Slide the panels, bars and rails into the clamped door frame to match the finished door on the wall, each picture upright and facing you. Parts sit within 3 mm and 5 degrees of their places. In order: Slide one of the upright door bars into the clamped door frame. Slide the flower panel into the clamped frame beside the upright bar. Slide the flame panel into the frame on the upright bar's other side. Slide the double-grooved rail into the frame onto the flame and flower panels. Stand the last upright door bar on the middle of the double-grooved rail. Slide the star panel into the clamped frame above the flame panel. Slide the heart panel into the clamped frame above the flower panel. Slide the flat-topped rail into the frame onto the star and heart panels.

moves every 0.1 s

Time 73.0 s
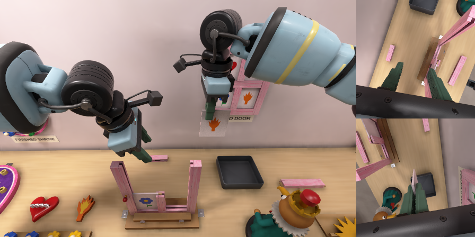C538 R518569338500600500500500600003e581531296 L478582321530593521514517403050e387525281

R491491491501500500500 L455488527519495495500e460508468
R482483483502500500500 L451499514518498498500e458513463
R474475474502500500500 L453510498517502500500e459522460
R468470469502499501500e485470494 L459519486514504501500e463525459
R467471466e482468493 L470521482508503501500e473521465
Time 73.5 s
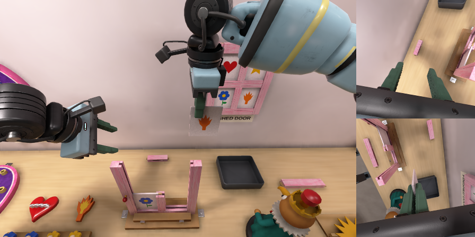C538 R507559327500600503499497600003e577523295 L451582327535578553519549415050e365534260

R467471464e479475494 L480516484504502500500
R469483460499499500500e480486497 L490511491
R472493459497498500500e483491498
R481503466
R490510476497500500500 L501501500
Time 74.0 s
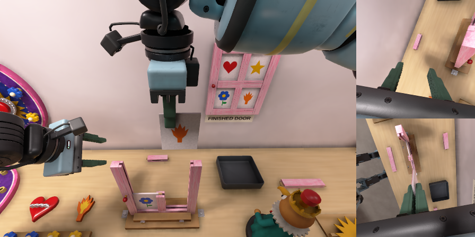C538 R492552306500600502497498600003e567515293 L445587323535576555517552417050e360538253

R496508488
hold
hold
R500500500
hold
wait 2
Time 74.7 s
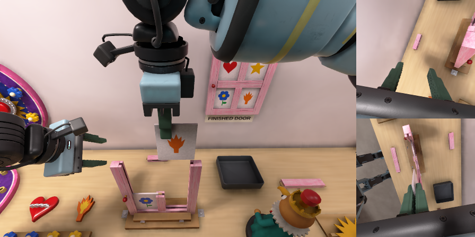C538 R491554303500600500498500600003e567516293 L445587323535576555517552416050e360538253

Re502492496
Re502482491
R500499500e502479489
Re501482490
hold
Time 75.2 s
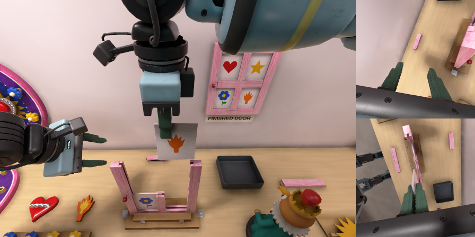C538 R491554303500600500498500600003e567508289 L445586323535576555517552416050e360538253

hold
hold
R499506501
R498512502
R499513502
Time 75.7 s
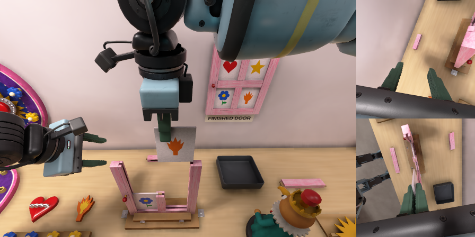C538 R491557304500600499498501600003e567508290 L445586323535576555517552416050e360538253

R500512501
R500516500501501500500
R500524500
R500534500500500500500e502512506
R500542500e502515507
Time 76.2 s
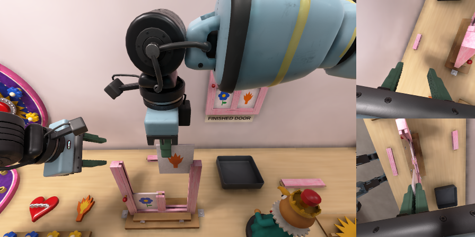C538 R491571304500600500498500600003e568513292 L445587323535576555517552416050e360538253

R501546500
R501545500
R500538500
R500529500
R500516500
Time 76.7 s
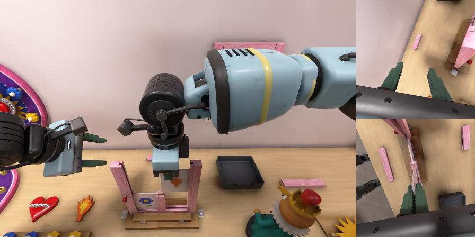C538 R491591304500600500498500600003e567523296 L445587323535576555517552416050e360538253

hold
hold
hold
R500504500
R500508501
R500509500
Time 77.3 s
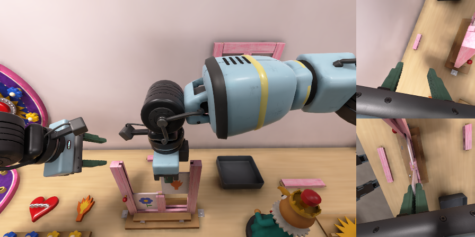C538 R491593304500600500498500600003e567525296 L445587323535576555517552416050e360538253

R499507500
R499505500
R500502500
hold
hold
hold
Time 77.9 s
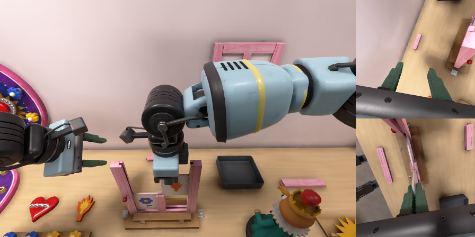C538 R491595304500600500498500600003e567526297 L445587323535576555517552416050e360538253

R500507500
R500520500
R500533500500500499500
R500539501
R500536500
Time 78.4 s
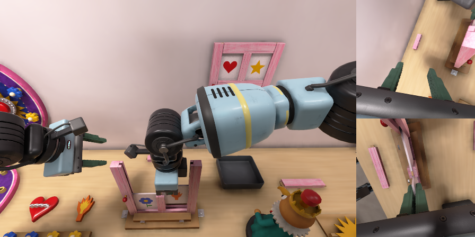C538 R491610304501600500498500600003e565533299 L445587323535576555517552416050e360538253

R500527500
R500519500
R500513500
R500508500
hold
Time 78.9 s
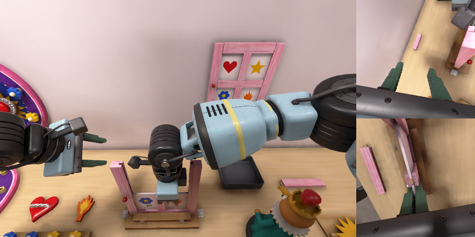C538 R491618304500600500498500600003e564538300 L445587323535576555517552416050e360538253

hold
hold
R500500500500500500519
hold
hold
hold
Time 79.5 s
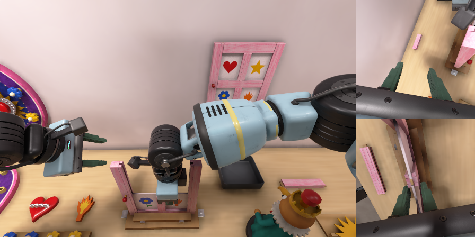C538 R491618304501600500498500600022e564538300 L445587323535576555517552416050e360538253

hold
hold
hold
R500486500 L499504488496501500500
R500472500 L499509474490503499500
R500462500 L500512463484505497500
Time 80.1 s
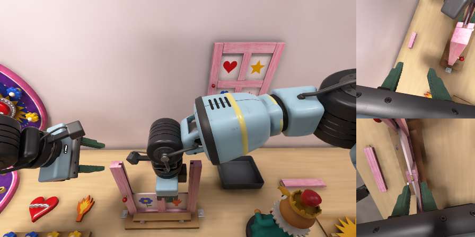C538 R491611304500600500498500600022e565535299 L445588318537579549516546413050e359539251

R499459500500501501500 L501514455478507496500
R498461501501501505500 L504515449474508495500e495502491
R498466501502502509528 L508516445472509494500e497502495
R495469504506502517500 L517519446474509494500
R492470505510502523500 L527523451479508493500
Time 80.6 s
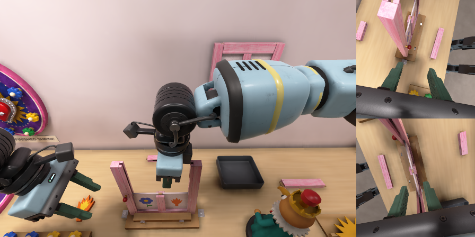C538 R489592305486599505501495600039e574527296 L449597291549587504504502400050e357541248

R491467507514501524500 L535528462486506494500
R490464508518499521500e528490489 L538533473493504495500
R490461508522495515500e519485489 L539536482500503496500
R490460507524492508500e509481490 L538536488505501496500e524512538
R492464506522491501500e501480492 L536534492508500497500
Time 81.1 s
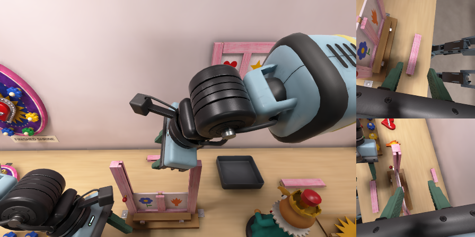C538 R484572309453581535501461592050e587520291 L470616277556582491496492400050e367547265

R494468505518491497500e496478492 L533532495508500498500
R495478503513492496500e495484494 L530529497505499498500
R496483502509494496500e496489496 L525524498503499499500
R498492501504497497500 L514514499
L505504501
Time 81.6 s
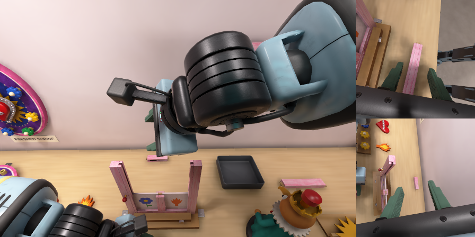C538 R482560310453575547488442580050e585512288 L484629274558581498496500400050e379559278

hold
hold
hold
hold
L492505500
L485510501500501500500
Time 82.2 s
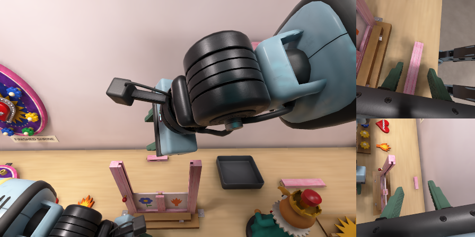C538 R482560310453575547488442580050e585513288 L482631274558581498496500400050e378560277

L481512501
L482513502500501500500
L486516501
L492517501
L496517501
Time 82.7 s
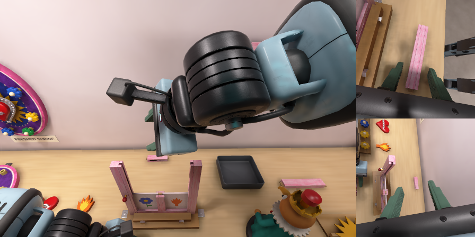C538 R482560310453575547488442580050e585513288 L475639275558581497495500400050e373561272

L499515500e504504503
L500509499e504502503
Le501501501
hold
hold
L500500500
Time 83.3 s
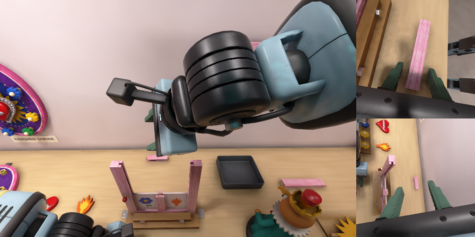C538 R482560310453575547488442580050e585513288 L474642275558582497495500400050e374563272

hold
L500500500500500500460
L500500500500500500460
L500500500500500500460
L500500500500500500468
hold
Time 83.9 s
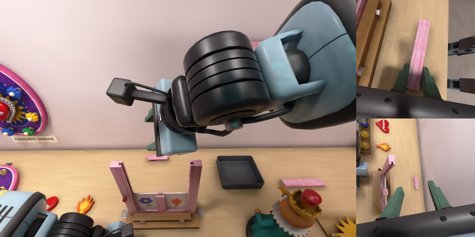C538 R482560310453575547488442580050e585513288 L474643275558582497495500400025e374563272

hold
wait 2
R505489495499498502503 L499488499498500500500
R511478490498495503500 L496476498496499499500
R516469485497491504500 L489469496493496497500e481483480
R517466483496489505500 L483466493489494495500e473485468
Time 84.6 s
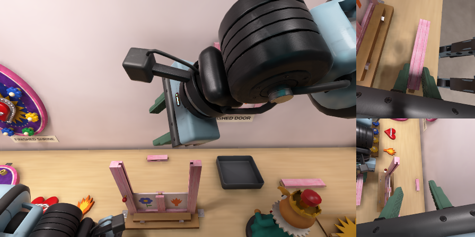C538 R487550305445574539483444581053e593512284 L471632274560579493499492400025e369557268

R514469485496491505500 L481463495487494494500
R510478489497494503500 L482462497486494495500
R505488495 L484457501484493495500
L485452504481492495500
L488447508479491496500
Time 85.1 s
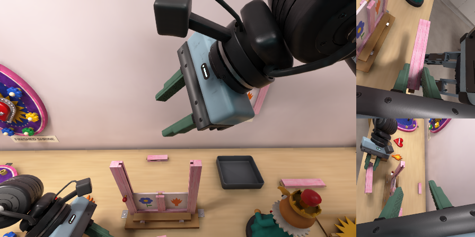C538 R491541302439573533479446581053e601513281 L462608274570569480511463408025e358550251

L493444513479492498500e497484494
L498444518479492500500e504482507
L503446522479492502500e508482516
L508449525480493504500e515480526
L511451529481493505500e518476530
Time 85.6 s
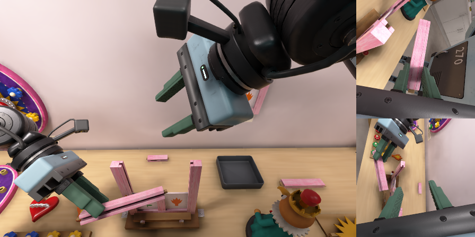C538 R490542302440573533479446581053e601513281 L463578286572560466524432431025e361541255

L515454532482493506500
L519458533484493508500
L522463535486494509500
L523471534488495508500
L521480529492495506500
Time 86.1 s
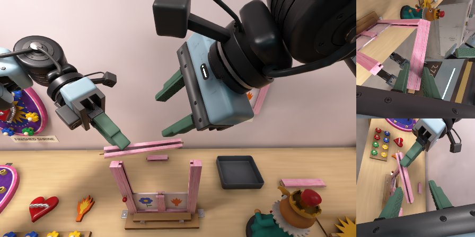C538 R490541302440573533479446581053e600513281 L474557303568559457541421455025e377527273

L517487522495496504500
L509494512
L502499504499499500500
L499500500500499500500
hold
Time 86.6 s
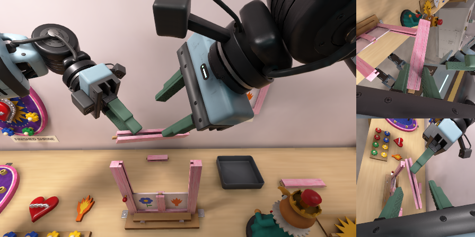C538 R490542302440573533479446581053e601513281 L477555308568560458544420459025e383525278

R500502501
R498511504
R496521508500501501500
R494528510
R493530511e495510508
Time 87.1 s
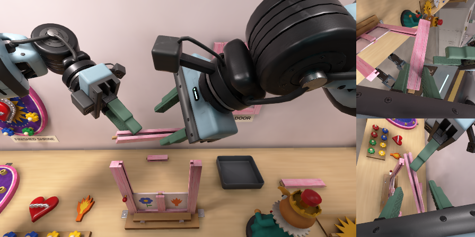C538 R488551305439572533480446582053e600517283 L477555308568560458544420459025e383525278

R492525510
R491520508
R490516507
R490513506
R494507504
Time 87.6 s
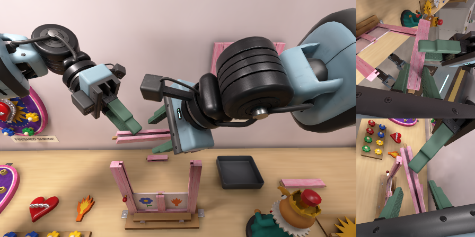C538 R483561309439572533480446582053e595521288 L477555308568560458544420459025e383525278

R498502501
hold
R500500500500500500460
R500500500500500500460
R500500500500500500460
R500500500500500500462
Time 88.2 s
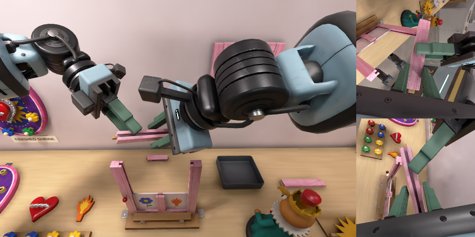C538 R483561309439572533480446582023e594522288 L477555308568560458544420459025e383525278

hold
hold
hold
hold
L500500500500500500525
hold
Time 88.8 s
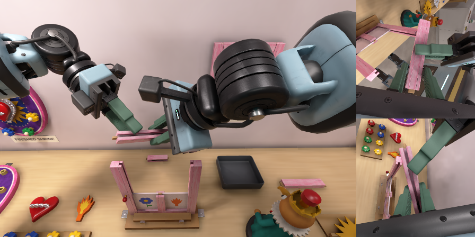C538 R483561309439572533480446582017e594522288 L477555308568560458544420459040e383525278

hold
hold
hold
hold
R500502498496503497500 L491492506
R500504495492505494500 L482484513501500500500e499494497
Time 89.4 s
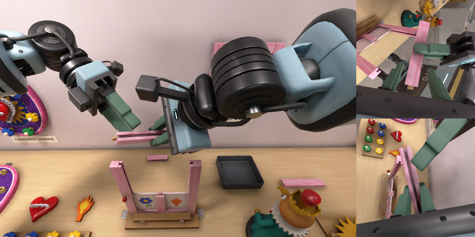C538 R483562309441574532481448583017e593521288 L475554309568560458544420459050e383525278

R499505493488507491500 L478484519504501499500e498493495
R500507492484509489500 L479492524509502497520
R500508491481511488500 L484506532517503496500
R500508490480511488500 L490519537523504495500
R500509489481510489500 L496529537527504495500
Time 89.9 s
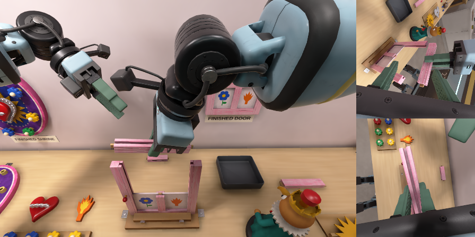C538 R483566304464593513491483598017e582517291 L466555326570566473537433435070e383526278

R500509490484509492500 L500533533529505496500
R499509491488506495500 L503535529529505498500e496511501
R499508492492503498500 L505536526529505500500
R500505495496501500500 L505538525529505502500
L505538523528505503500
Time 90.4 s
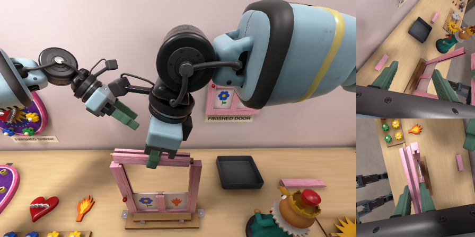C538 R483570300471596499498500600017e576519293 L467575341569572504529478407070e381534279

R500499500500500500500 L505536522526504503500
L504534520522504504500
L503528516516503504500
R500500501 L503520511510501502500
L501511506505500501500
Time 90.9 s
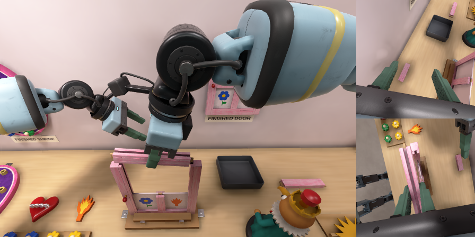C538 R483570300471596499498500600017e576519293 L469590350566572524524510403070e381540280

hold
L500500500
hold
R500501501
R500505505500500499500
R500508509
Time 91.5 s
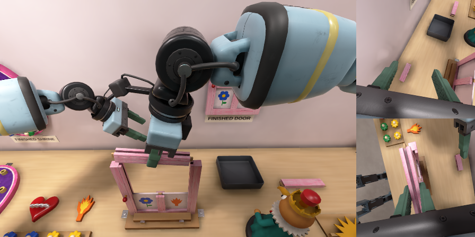C538 R483571302472596499498500600017e576519293 L469590350565572524524510403070e381541280

R501510508499501499500e496501501
R501511505e498501501 Le500497500
R500511502500500499500e498504502
R500510500
R502507500
